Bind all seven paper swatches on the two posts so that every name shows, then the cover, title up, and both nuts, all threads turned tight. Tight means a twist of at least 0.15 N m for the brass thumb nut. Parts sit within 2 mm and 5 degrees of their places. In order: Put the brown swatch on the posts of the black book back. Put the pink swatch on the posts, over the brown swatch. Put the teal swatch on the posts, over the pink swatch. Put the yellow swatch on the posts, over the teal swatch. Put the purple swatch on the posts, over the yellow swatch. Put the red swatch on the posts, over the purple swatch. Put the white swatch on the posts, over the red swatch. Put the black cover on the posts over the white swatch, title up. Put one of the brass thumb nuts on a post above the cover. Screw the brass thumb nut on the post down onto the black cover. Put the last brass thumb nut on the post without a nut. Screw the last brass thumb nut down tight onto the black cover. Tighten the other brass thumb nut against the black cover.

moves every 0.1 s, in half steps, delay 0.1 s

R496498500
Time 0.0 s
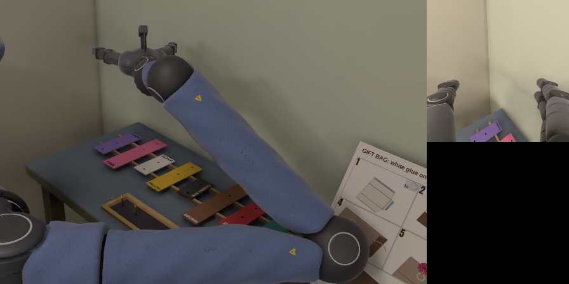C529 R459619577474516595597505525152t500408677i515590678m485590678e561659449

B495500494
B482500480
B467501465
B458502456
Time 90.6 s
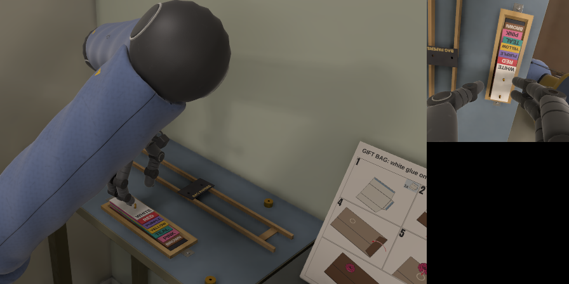C529 R468675518500600500447500415056t500460677i515538678m485538678e493557413

R526494522498460499500e494492513
R526496522501460498500e495496513
R527498520501462498500e501500511
R527498520501462498500e500500513
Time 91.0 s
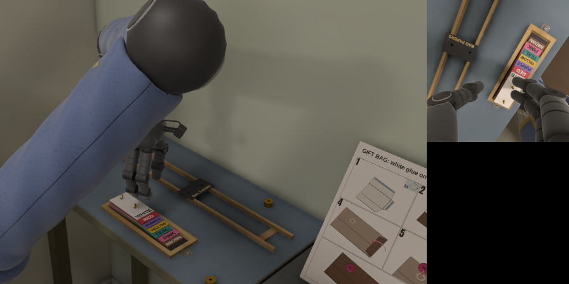C529 R474675522500600500475500403056t500460677i515538678m485538678e492555417

R526498522500460500500e499498515
R526498522500460500500
R526498522501460498500
R527498520501460498500
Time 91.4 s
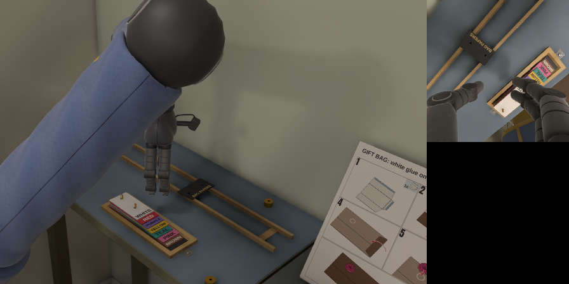C529 R480675527500600500504500400056t500460677i515538678m485538678e491555420

R527498520500460500500
R526496522500462500500e494496517
R526498522501462498500e492494518
R526498522501460498500e494496519
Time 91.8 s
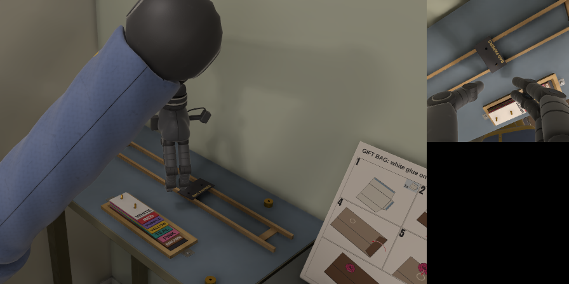C529 R487675531500600500533500405056t500460677i515538678m485538678e490554424

R529498520501460498500
R527498520500460500500
R526500522500460500500
R526508522500460500500
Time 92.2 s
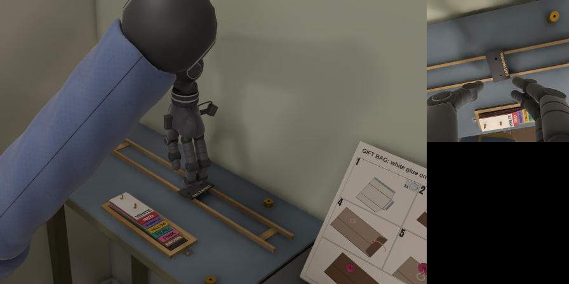C529 R493675536499600500559500420056t500460677i515538678m485538678e489553428

R526516522501462498500
R520528515501470498500e504506525
R513532513501478498500
R506522506500488500500
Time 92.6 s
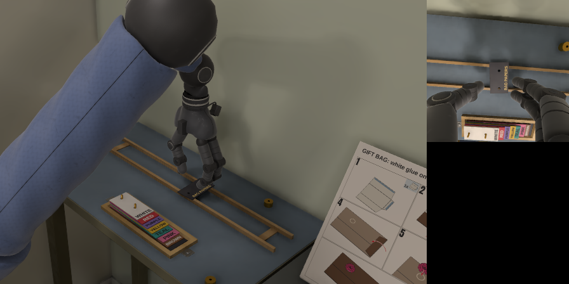C529 R498681539500600500576500435056t500460677i515538678m485538678e489554433

hold
hold
R496496501501500498500
hold
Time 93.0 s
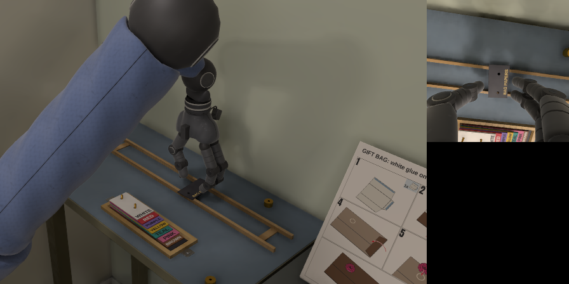C529 R498682539500600500577500437056t500460677i515538678m485538678e490555434

R497498501
R501502504500498500500
R499508508
R497514508
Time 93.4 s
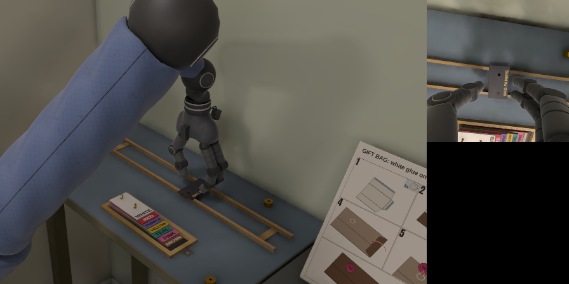C529 R499683540500600500578500438056t500460677i515538678m485538678e490555435

R497518503
R498518499
R498514499
R497510501
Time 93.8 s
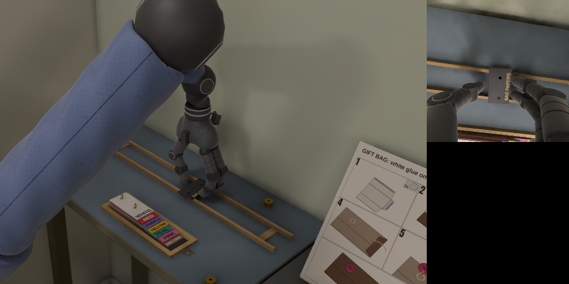C529 R499687540500600500578500437056t500460677i515538678m485538678e492557436

R497504501
hold
R498498499
hold
R497498501
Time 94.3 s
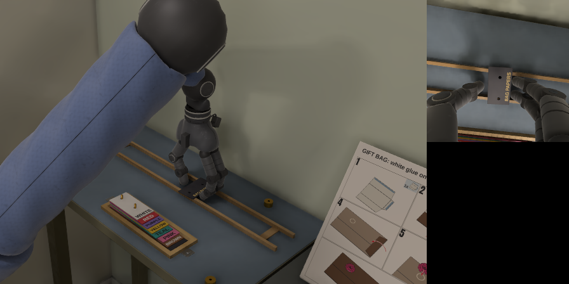C529 R499688540500600500578500437056t500460677i515538678m485538678e493557436

Rt500505500i500495500m500496500
Rt500506500i500494500m500495500
Rm500495500
Rt500506500i500494500m500495500
Rt500502500i500499500m500499500
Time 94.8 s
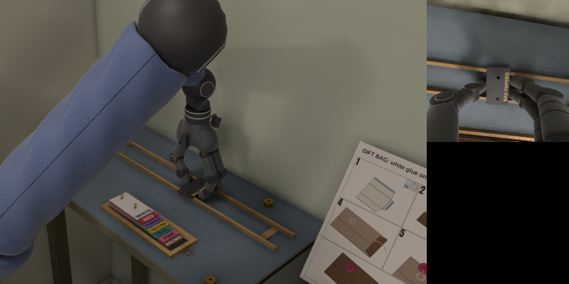C529 R499688541500600500578500437045t500465677i515533679m485534678e493557436

Rt500502499
Ri500499499
hold
hold
hold
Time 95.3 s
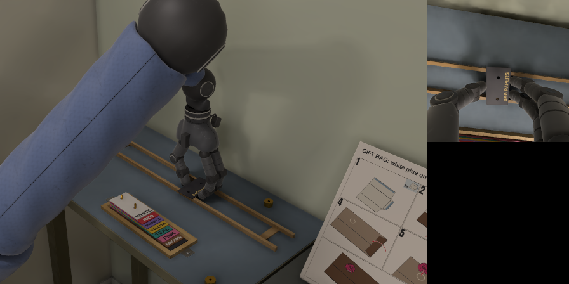C529 R499688541500600500578500437046t500465677i515533678m485534678e493557436

R497492501
R497486501
R498476499
R496466499
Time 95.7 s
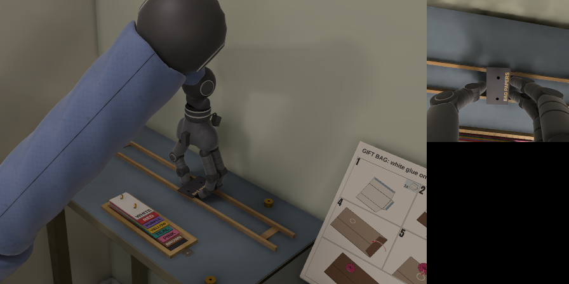C529 R499686541500600500578500437046t500465677i515533678m485534678e492556436

R489458496500508500500
R482454492500518500500
R475460485500528500500e486488478
R472470482500536500500
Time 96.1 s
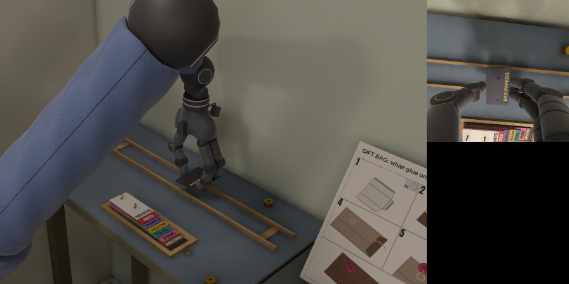C529 R497678539500600500572500431046t500465677i515533678m485534678e488553431

R470482483500538500500
R470490483500536500500
R468496483498536499500
R469498481498536499500
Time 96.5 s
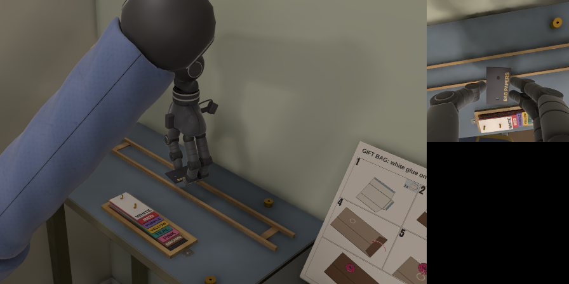C529 R491675535500600501551500414046t500465677i515533678m485534678e489553427

R468498483500536500500
R470498483500538500500
R470498481500538500500e508504484
R468498483500536500500e506504483
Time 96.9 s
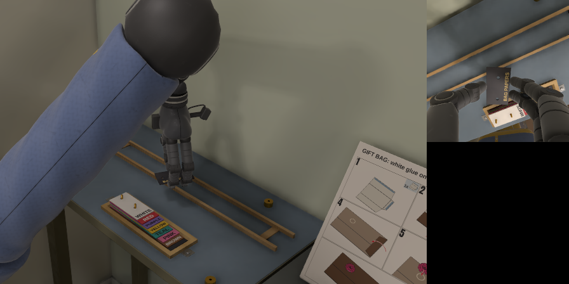C529 R485675531501600500525500403046t500465677i515533678m485534678e490554423

R469498481500536500500e508506484
R469498481500536500500e510508484
R468498483499536502500e509506486
R470498483499536502500e507506486
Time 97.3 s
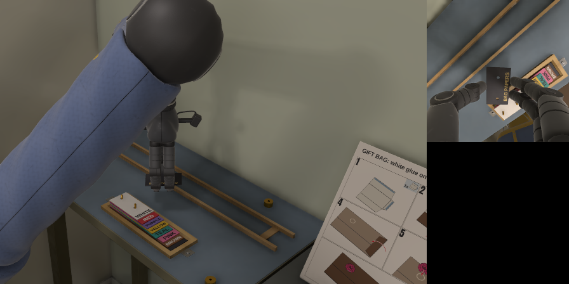C529 R478675527501600500499500400046t500465677i515533678m485534678e491555420

R470498483500538500500
R470498481500538500500
R469498481500536500500
R468498483500536500500
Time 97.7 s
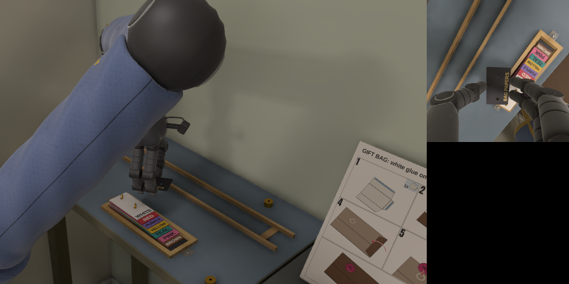C529 R472675523500600500471500404046t500465677i515533678m485534678e492556417

R468500483500536500500
R470500483499536502500e505504487
R470504481499536502500e504504489
R470510483500534500500e507506492
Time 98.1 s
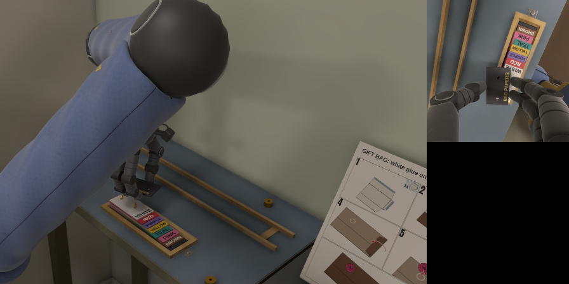C529 R466675519500600500446500416046t500465677i515533678m485534678e493556415

R475518487500528500500
R482522490500522500500
R489514494
hold
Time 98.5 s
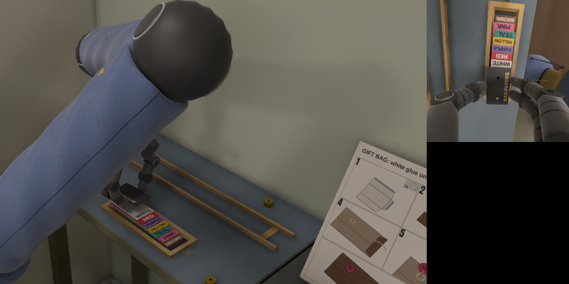C529 R462679516500600500431500428046t500465677i515533678m485534678e495558415

hold
hold
R497502503500502500500
R496506505
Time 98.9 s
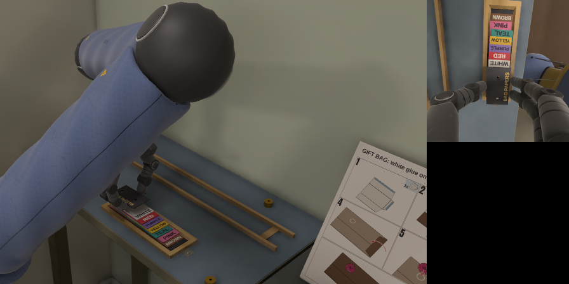C529 R462680516500600500431500428046t500465677i515533678m485534678e495558415

R496506505500502500500
R497504503
R496504501
R496504501
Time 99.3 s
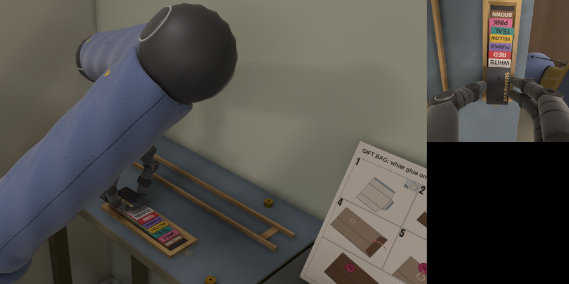C529 R461681517500600500430500429046t500465677i515533678m485534678e496559417

R497506501
R497508501
R498508499
R498506499
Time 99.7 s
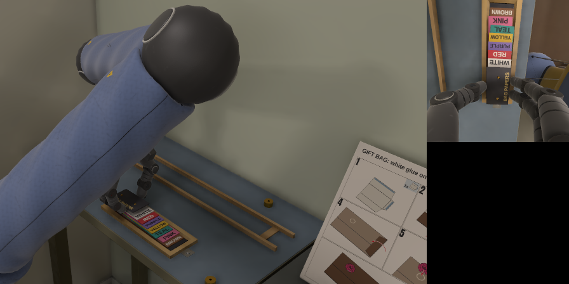C529 R461683517500600500430500429046t500465677i515533678m485534678e496560418

hold
R497500501
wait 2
Rt500501500i500499500
hold
Rt500499500i500501500m500501500
Rt500498500i500502500m500503500
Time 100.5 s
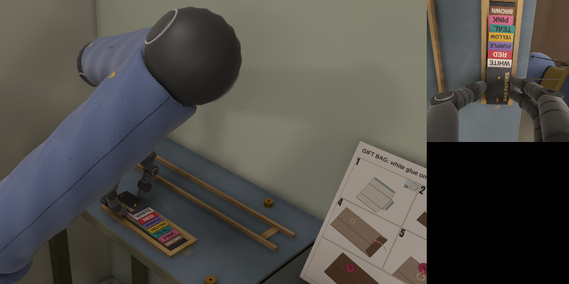C529 R461684517500600500430500429046t500465677i515534678m485534678e497560418

Rt500496500i500504500m500504500
Rt500496500i500504500
hold
hold
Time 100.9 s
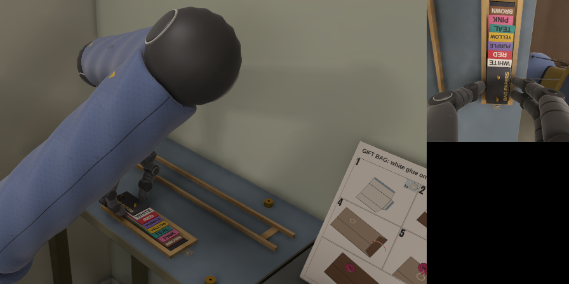C529 R461684517500600500430500429054t500461677i515538678m485538678e497560418

hold
hold
R497486501t500509500i500491500m500491500
R497474501t500512500i500488500m500488500
R496464501t500512500i500488500m500487500e486486485
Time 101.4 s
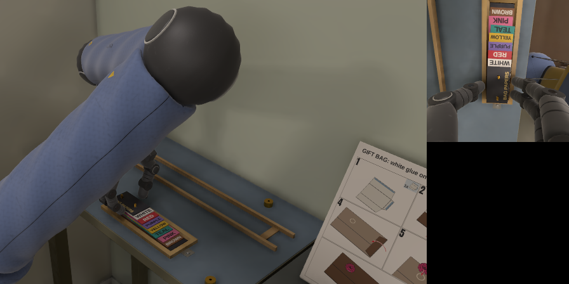C529 R461681517500600500430500428042t500467677i515532678m485532678e496559417

R499462497t500504499i500496499m500496499e484486478
R516468478500498500500t500514496i500489497m500489497e491494459
R536478457500494500500t500504499i500497499m500497499e501506435
R552484433500490500500t500511497i500491498m500491498e505514413
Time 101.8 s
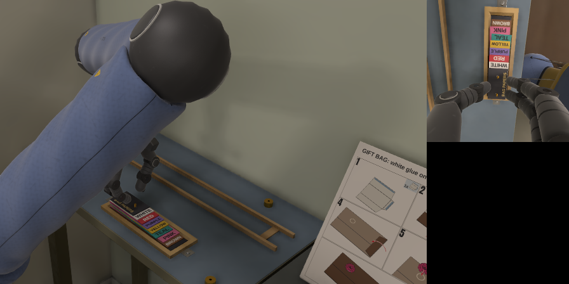C529 R465675512500600501432500427020t500479674i515522676m485522677e494558408

R563488420498488499500t500495502i500502501m500503501e504520402
R567490415498488499500i500503502e503524399
R568494418498488499500e501528403
R568496418498488499500i500502501m500502501e498530406
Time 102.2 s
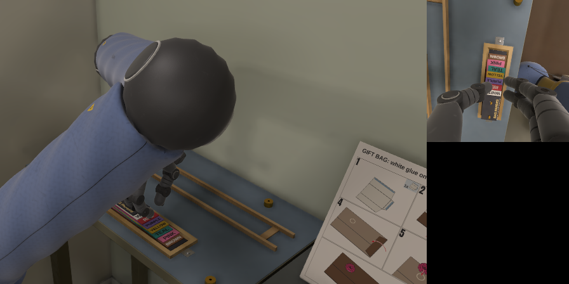C529 R480673495499600501438500421026t500475676i515523678m485524677e494563387

R569498416499488497500e497534410
R567500415499488497500e496536414
R567502415497488497500e494536418
R566508417497488497500e497540423
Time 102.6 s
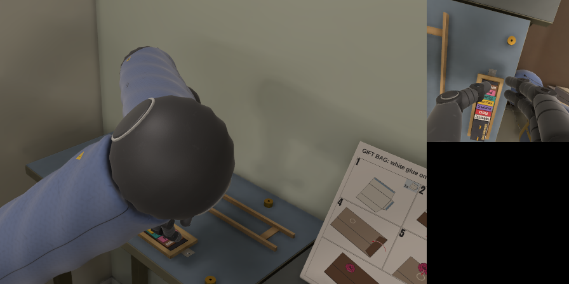C529 R495674477499600501446501416027t500475676i515524678m485524678e493570367

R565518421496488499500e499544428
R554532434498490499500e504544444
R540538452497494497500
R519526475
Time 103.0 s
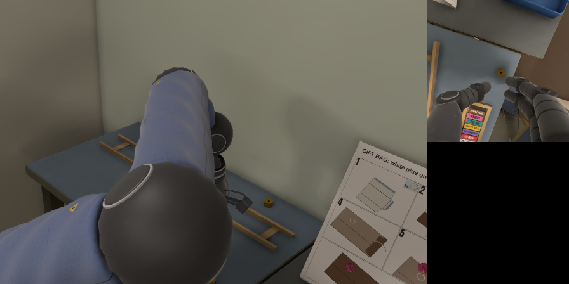C529 R507680463499600501452500412027t500475676i515524678m485524678e494579354

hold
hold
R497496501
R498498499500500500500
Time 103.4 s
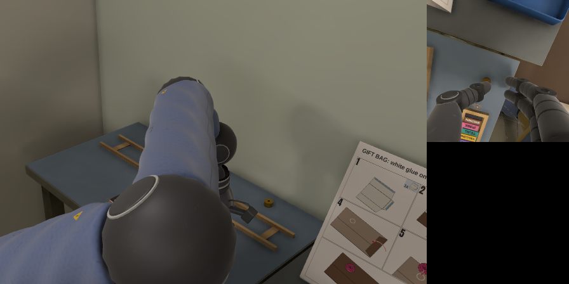C529 R507682462500600500452500412027t500475676i515524678m485524678e494580354

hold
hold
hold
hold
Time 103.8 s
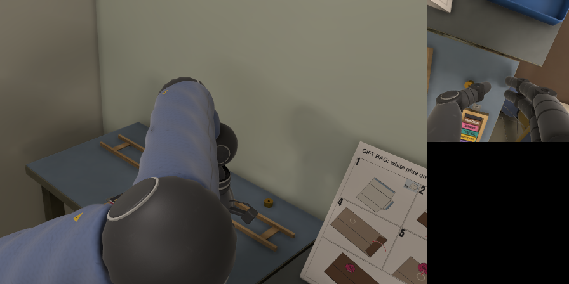C529 R508682461500600500452500412027t500475676i515524678m485524678e494580354

hold
R505496523
R512496544
R520498572
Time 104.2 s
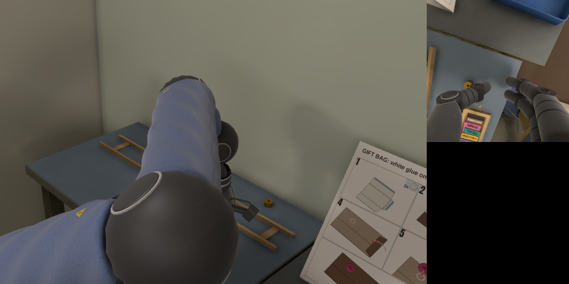C529 R509681466500600500452500412027t500475676i515524678m485524678e496578359

R523498586e525478581
R520498577e518482570
R515496556e514490547
R507498528
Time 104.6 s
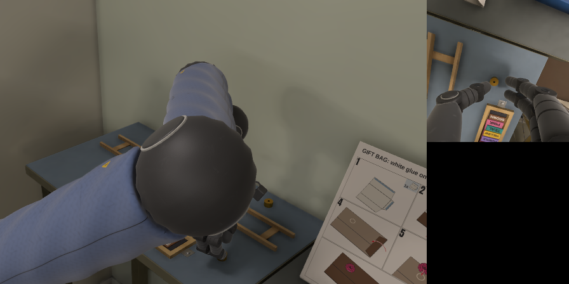C529 R514682481500600499452499412027t500475676i515524678m485524678e500573375

R501496509
hold
hold
R501504498
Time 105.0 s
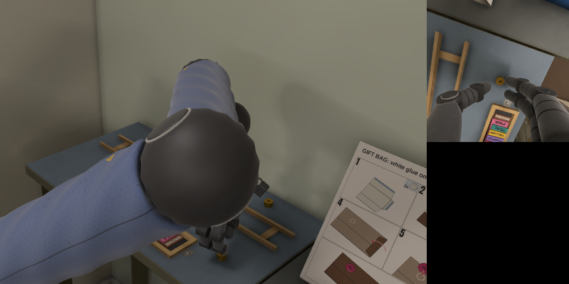C529 R514682482500600500452500412027t500475676i515524678m485524678e500573375

R503510497
R503514497
R500518500
R497518501
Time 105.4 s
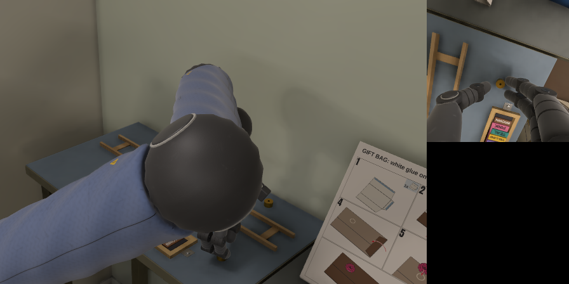C529 R515685482500600500452500412027t500475676i515524678m485524678e502575375

R497516501
R498512499
R496508499
R496504501
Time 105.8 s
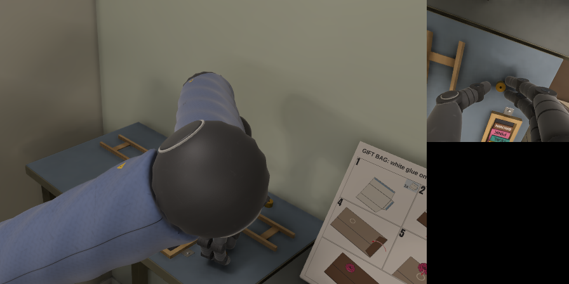C529 R515688482500600500452500412027t500475676i515524678m485524678e503577375

R497500501
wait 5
R498502499
hold
R497498501
hold
hold
Rt500499501
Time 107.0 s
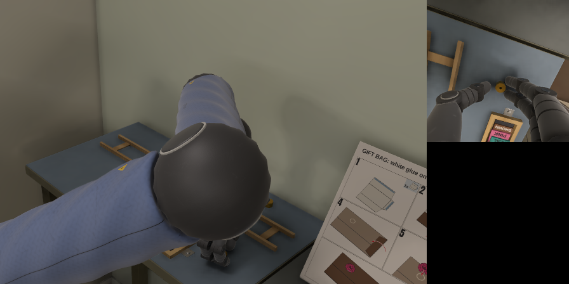C529 R515689482500600500452500412027t500475677i515524678m485524678e504577375

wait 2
R498498499t500505500i500495500m500495500
hold
Rt500506500i500495500m500495500
Rt500506500i500495500m500495500
Rt500506500i500495500m500495500
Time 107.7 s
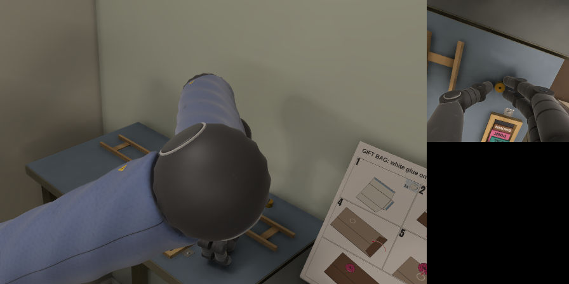C529 R515688482500600500452500412018t500479677i515519678m485520678e503577375

Rt500506500i500495500m500495500
Rt500501500i500495500m500499500
Rt500501499i500498500
Rt500505498i500498499m500496499
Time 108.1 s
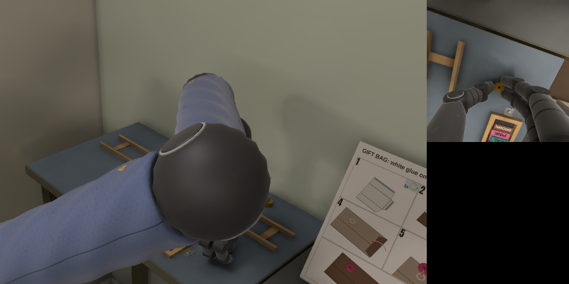C529 R515688482500600500452500412012t500482678i515515679m485517679e503577375

Rt500509497i500497498m500494498
Rt500511496i500495497m500493497
hold
Rm500493497
